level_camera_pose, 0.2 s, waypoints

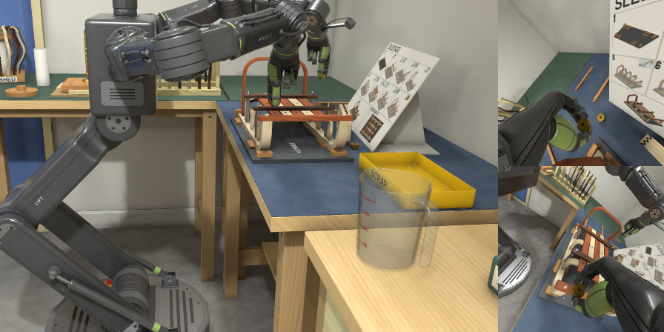R 74 260 1259, 1 100 0, -1 0 100, 20, tips 15 30 124, 24 65 125, 7 64 125, -10 43 56, -22 42 51. L 248 261 1716, 0 100 0, -27 0 -96, 20, tips 15 -29 124, 24 -63 125, 6 -64 125, -11 -43 55, -22 -42 50. Base. Camera 1264, 1 33 95, 100 -4 0
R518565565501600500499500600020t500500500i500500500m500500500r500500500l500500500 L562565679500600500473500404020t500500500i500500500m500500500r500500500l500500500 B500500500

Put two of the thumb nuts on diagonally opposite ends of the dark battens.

R515562577500600500476500597005t502513496i499492497m500495498l501499501 L560558667500600500487500401005t501485496i499508498m500508497l501501501
